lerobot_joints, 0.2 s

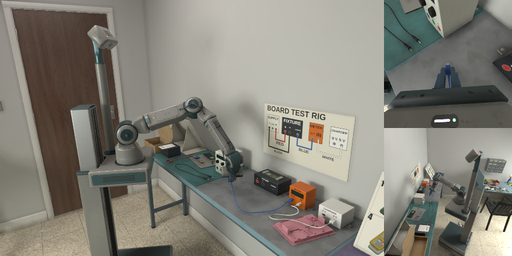R joints -8 69 -40 87 80 78 27, 611 -39 47, 5 61 -79, 100 -7 1, 11. Torso joints 598. Base. Camera 332 -1324 701, 6 97 -26, 100 -7 -4
{"j1.pos": -8.1, "j2.pos": 69.5, "j3.pos": -40.2, "j4.pos": 87.3, "j5.pos": 80.4, "j6.pos": 77.6, "j7.pos": 26.6, "grip.pos": 10, "t1.pos": 598.4, "forward.pos": 0.0, "left.pos": 0.0, "turn_left.pos": 0.0}

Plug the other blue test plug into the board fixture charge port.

{"j1.pos": -5.9, "j2.pos": 68.9, "j3.pos": -40.3, "j4.pos": 86.4, "j5.pos": 83.6, "j6.pos": 75.7, "j7.pos": 33.0, "grip.pos": 5, "t1.pos": 598.5, "forward.pos": 0.0, "left.pos": 0.0, "turn_left.pos": 0.0}
